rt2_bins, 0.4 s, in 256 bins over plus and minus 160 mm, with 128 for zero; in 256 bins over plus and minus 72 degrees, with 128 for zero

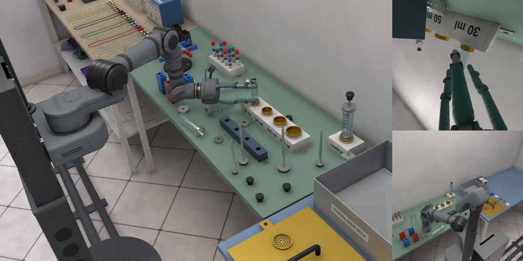R 737 -46 105, 79 -61 -3, 29 41 -86, 55. Base. Camera -51 -1293 1069, 31 73 -60, 87 -48 -13

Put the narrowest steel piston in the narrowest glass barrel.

0 128 128 127 128 128 128 141 128 128 128
